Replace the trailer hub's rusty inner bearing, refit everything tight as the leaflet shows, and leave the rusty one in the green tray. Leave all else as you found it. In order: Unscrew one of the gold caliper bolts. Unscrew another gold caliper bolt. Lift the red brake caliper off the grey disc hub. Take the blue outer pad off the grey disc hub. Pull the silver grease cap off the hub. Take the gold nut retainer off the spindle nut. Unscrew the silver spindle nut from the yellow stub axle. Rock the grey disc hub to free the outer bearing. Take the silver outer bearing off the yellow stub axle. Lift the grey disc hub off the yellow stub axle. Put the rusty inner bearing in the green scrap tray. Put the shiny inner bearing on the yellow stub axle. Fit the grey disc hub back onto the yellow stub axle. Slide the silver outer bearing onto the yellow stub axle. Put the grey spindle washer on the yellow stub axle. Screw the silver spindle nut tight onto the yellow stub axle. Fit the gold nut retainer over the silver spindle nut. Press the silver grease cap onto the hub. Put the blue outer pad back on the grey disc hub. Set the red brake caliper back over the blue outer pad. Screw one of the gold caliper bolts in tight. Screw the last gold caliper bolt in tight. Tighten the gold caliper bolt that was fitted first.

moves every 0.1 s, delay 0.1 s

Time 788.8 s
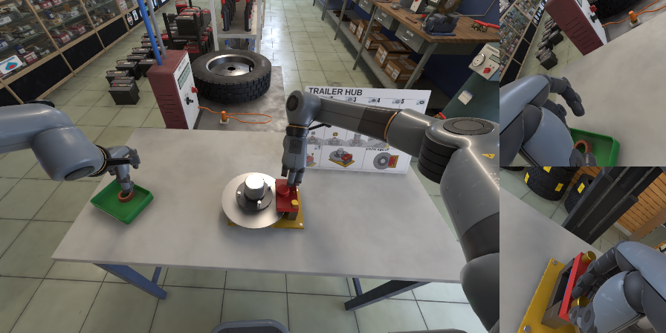C548 R536630353500600499459499409007t519537622i525558624m506564625r486543556e591562307 L423614338500600500529500404029t518484608i527422609m506456575r487460566e379527252 E498549

R495503501501557499500t500516493i499491497
R494503502501556499500
R495502504501556499500t496513495i500494498m500484492 L497502502
R497501505501556500500
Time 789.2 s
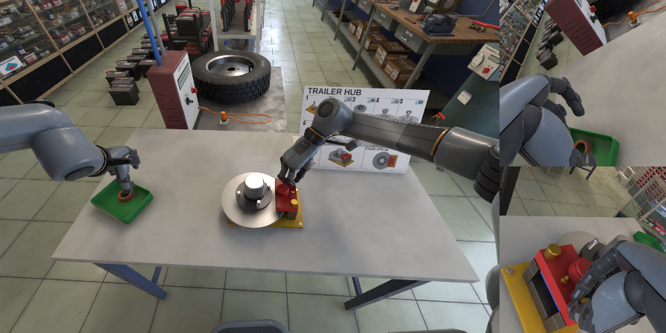C548 R536630352501600499405501469003t522539621i524554623m506563624r486543556e608560294 L423614339500600500529500404029t518484608i527422609m506456575r487460566e379527253 E498549

R498501505501549501500t497510497i500497499m500490496
R499501506501530502500t499503499i500499500m500498499 L500501503
R500501506501513501500t500500499i500501500m500501500
Rt500500499i500502500m500502500
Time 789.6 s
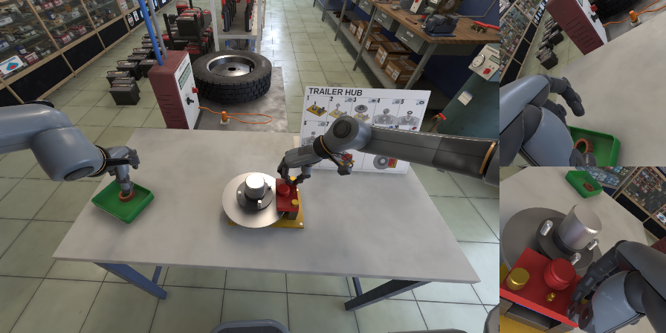C548 R535631352500600499403500526004t523537622i524554623m506563624r486543556e615555287 L423614339500600500529500404029t518484608i527422609m506456575r487460566e379527253 E498549

R502501505t499499499i500503500m500503500 L501501503
Rt499499500i500503500m500504500
R502501504500501500500t498499500i500502500
Rt498499500i500501500m500500501
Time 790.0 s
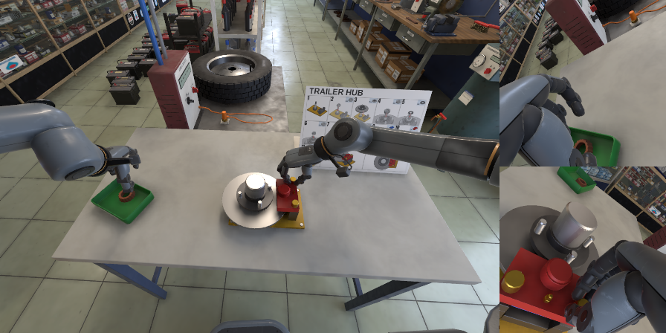C548 R535631352500600500404500527012t524534622i525559623m506567624r486543556e615555286 L423614338500600500529500404029t518484608i527422609m506456575r487460566e380526252 E498549

Rm500498500
R501500502500493500500t498501499
R501498502500473500500i500499499
R501497502500454500500t499502499i500498499
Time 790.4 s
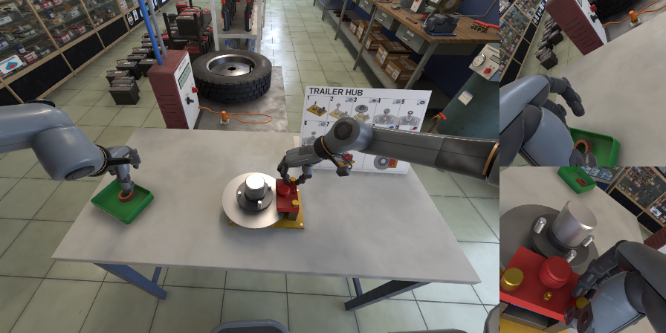C548 R536631352500600500402500518014t522532622i525561624m506565624r486543556e613558288 L423614338500600500529500404029t518484608i527422609m506456575r487460566e380526252 E498549

R500497503500446500500 L499501501
R500497503500445500500t499502500i500496499
R500498502500445500500t499503500i500495498
R500500501500445499500t500503500
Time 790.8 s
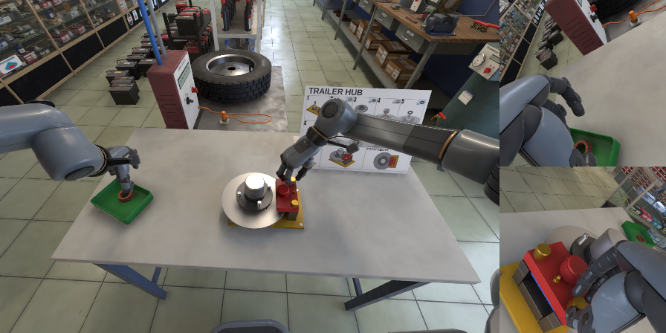C548 R535629352499600500418500443015t522533622i525563624m506565624r486543556e599563301 L423614338500600500529500404029t518484608i527422609m506456575r487460566e379527252 E498549

R500500502500445499500i499493498
R499500502500445499500
R499501501500444499500i499492498m500502501
R499501501501444499500 L500500500
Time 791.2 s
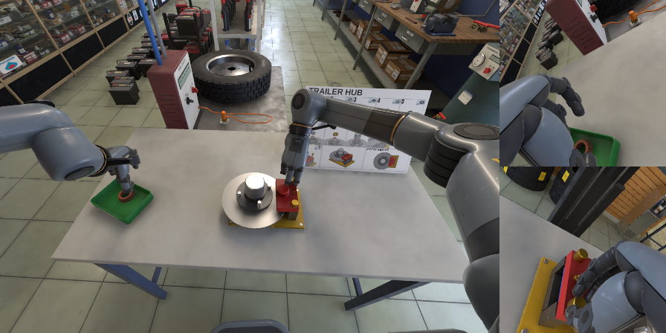C548 R535629353499600500487500401013t522534622i525562624m506564624r486543556e582561311 L423614338500600500529500404029t518484608i527422609m506456575r487460566e379527252 E498549

R498500501501445500500i499492497
R497500501500445500500t500502499i499492497
R497500501500444499500
R497499500500444499500i499492498e496477502
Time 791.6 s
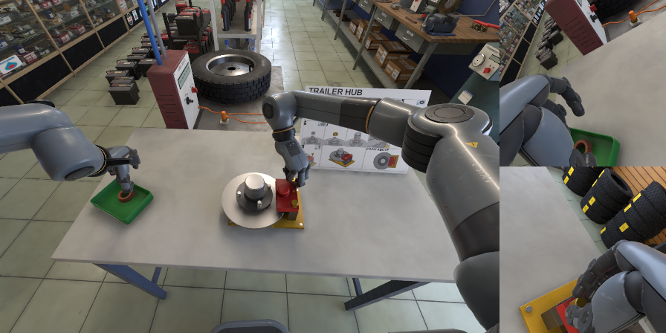C548 R535629353499600500564501423012t522534622i525560623m506566624r486543556e575554314 L423614338500600500529500404029t518484608i527422609m506456575r487460566e379527252 E498549

R498499499500445500500
R498499499500445500500
R498499498501445500500i499492497
R498499497500445500500t500501500
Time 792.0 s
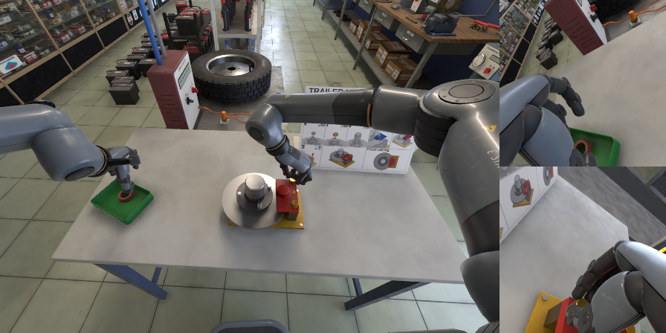C548 R535629353500600500600500495010t522535621i524558623m506566624r486543556e579544312 L423614338500600500529500404029t518484608i527422609m506456575r487460566e379527252 E498549

R499499496500444500500i500495498
R499499496500444500500t500501500e527477484
R500500496500445501500i500497499e530479480
R501501495500445501500
